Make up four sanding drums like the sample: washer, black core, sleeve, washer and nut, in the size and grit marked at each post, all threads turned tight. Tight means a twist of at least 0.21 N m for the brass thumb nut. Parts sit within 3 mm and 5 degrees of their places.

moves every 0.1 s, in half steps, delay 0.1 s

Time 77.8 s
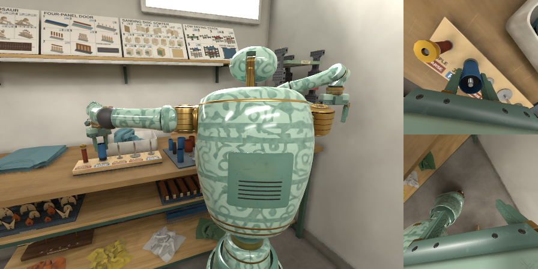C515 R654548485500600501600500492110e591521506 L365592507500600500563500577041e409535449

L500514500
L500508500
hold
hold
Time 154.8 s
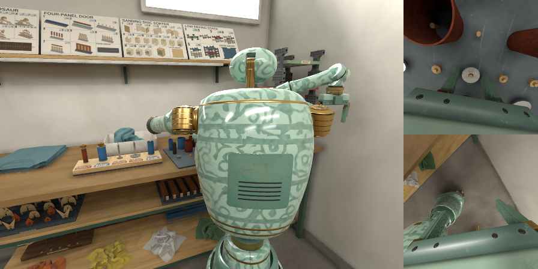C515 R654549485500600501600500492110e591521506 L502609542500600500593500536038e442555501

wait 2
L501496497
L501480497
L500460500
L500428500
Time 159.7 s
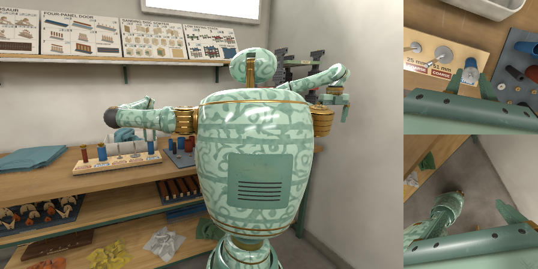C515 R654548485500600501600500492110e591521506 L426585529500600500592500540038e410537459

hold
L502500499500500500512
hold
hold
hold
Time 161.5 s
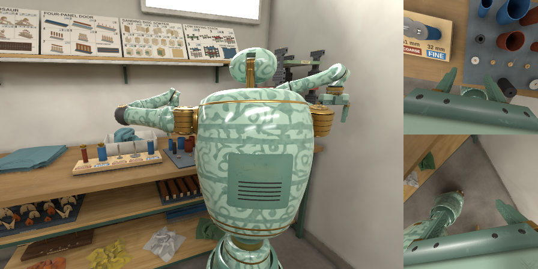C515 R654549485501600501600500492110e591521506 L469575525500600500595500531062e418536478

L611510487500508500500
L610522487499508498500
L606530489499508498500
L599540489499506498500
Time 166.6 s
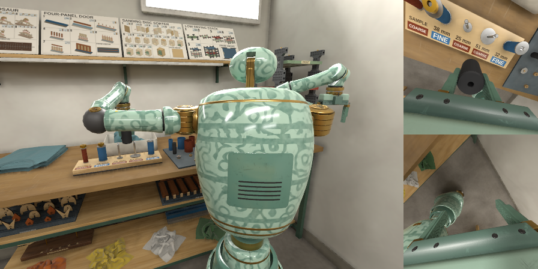C515 R654548485500600501600500492110e591521506 L400566493501600500587499549048e410532424

L419498476501496502500e501496496
L447498486
L473498494
L486498496
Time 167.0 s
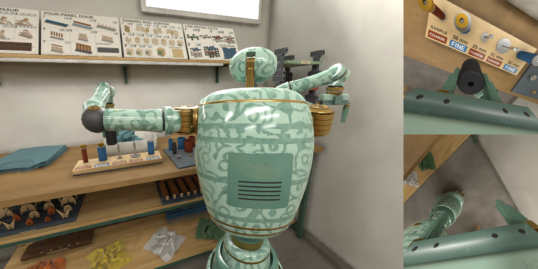C515 R654548485500600501600500492110e591521506 L388566490501600500586499551048e410532423

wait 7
L502498499
hold
hold
hold
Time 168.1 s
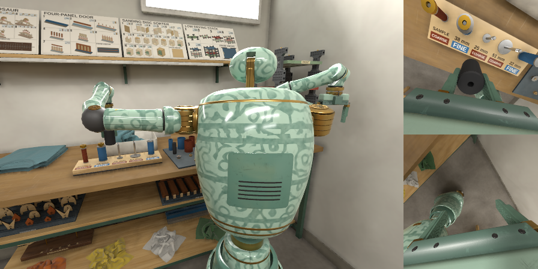C515 R654548485500600501600500492110e591521506 L387566490500600500586500551048e410532423

B501499500
B505495500
B511490500
B517486500
B521482500
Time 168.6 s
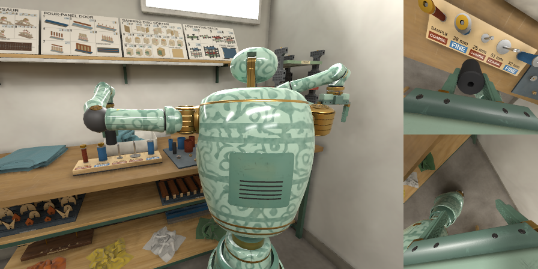C515 R657548487501600501600499492110e595521510 L390566492500600500586500551048e414532427

B525479500
B527477500
L502498499 B528476499
B527476499
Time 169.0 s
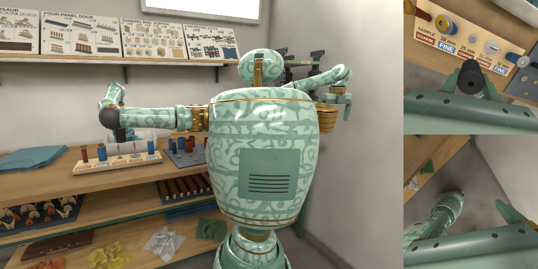C515 R667548497501600501600500492110e605521520 L400566503500600500586500551048e424532438

B524479500
B520482500
B516486500
B510491500
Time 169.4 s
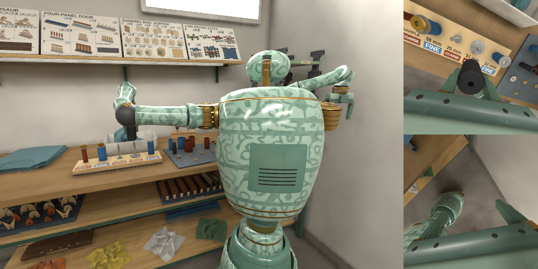C515 R676549506500600501600500492110e614521528 L409566512500600500586500551048e432532446

hold
hold
hold
hold
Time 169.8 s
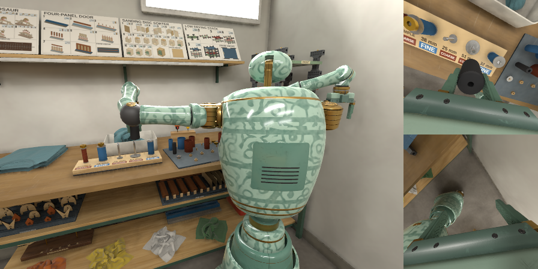C515 R677548508501600501600500492110e615521529 L410566513500600500586500551048e433532447

hold
hold
hold
hold
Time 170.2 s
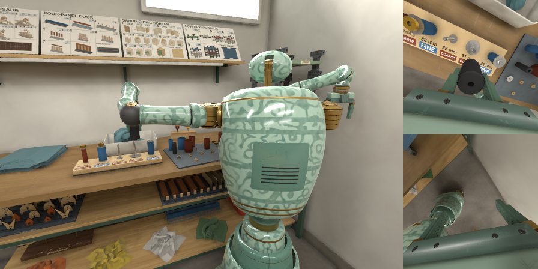C515 R678548508501600501600500492110e615521529 L410566513500600500586500551048e433532447

hold
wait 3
L496500508
L489500518
L485504530
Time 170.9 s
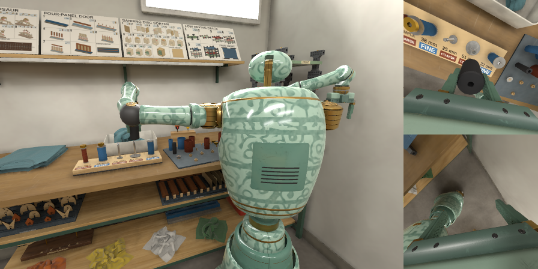C515 R678548508500600501600500492110e615521529 L409566515500600500586500551048e433532449

L480506536
L481510531
L487512523
L494512513
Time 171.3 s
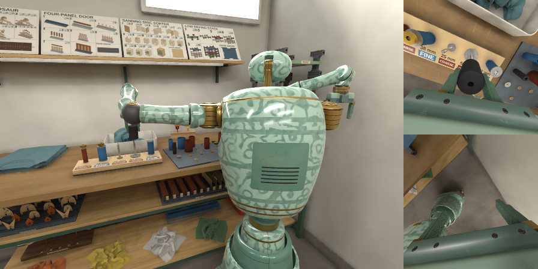C515 R678548508500600501600500492110e615521529 L405569521500600500586500551048e432532456

L499510504500500500500
L499510498
L499514498
L499522498
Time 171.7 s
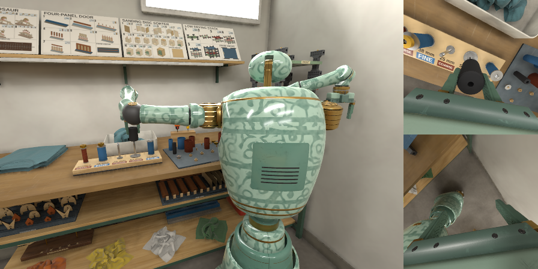C515 R678548508500600501600500492110e615521529 L405572522500600500586500551048e432532456

L502530499
L502544499
L501554497
L499560498
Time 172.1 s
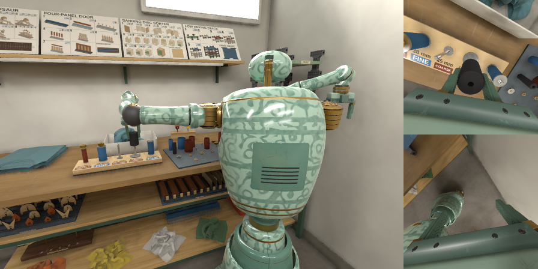C515 R678548508500600501600500492110e615521529 L405581522501600500586500551048e432534454

L499560498e500518494
L500550500e501514496
L502536499e499508503
L501522497
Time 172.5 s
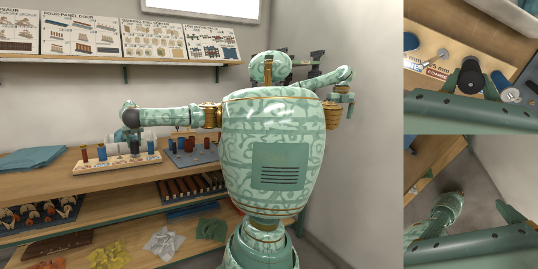C515 R678548508500600501600500492110e615521529 L405592522500600500586500551048e432536454

L500510500
hold
hold
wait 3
L501500497500500500514
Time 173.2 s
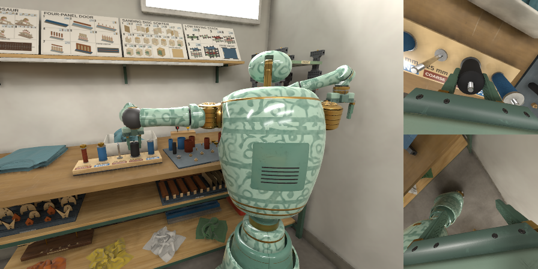C515 R678548508501600501600500492110e615521529 L405594522500600500586500551048e432537454

hold
hold
L500498500
L500486500
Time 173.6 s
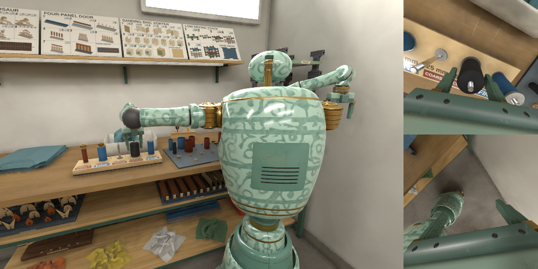C515 R678548508500600501600500492110e615521529 L405594522500600500586500551062e432537454

L500466500
L502436499
L504408501
L524412509500500500504
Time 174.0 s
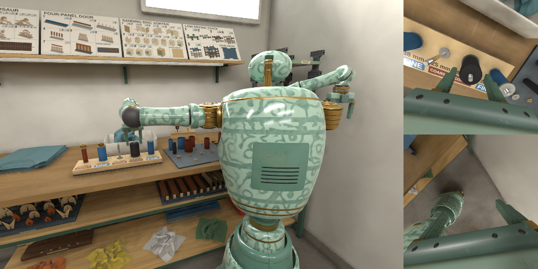C515 R678548508501600501600500492110e615521529 L405582522500600500586500551062e432534454

L556444524
L589478540e499504521
L611496550e498510532
L623502555500498500500e498512545
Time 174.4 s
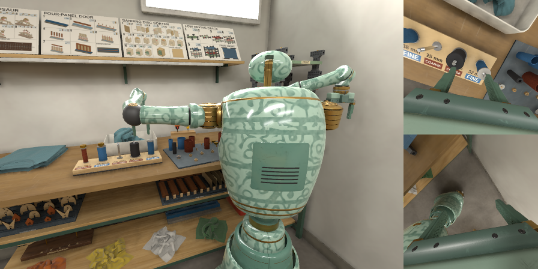C515 R678549508501600501600500492110e615521529 L422574529500600500586500551066e431534458

L627502555e502504556
L627502555
L627504555
L625512556499498498500
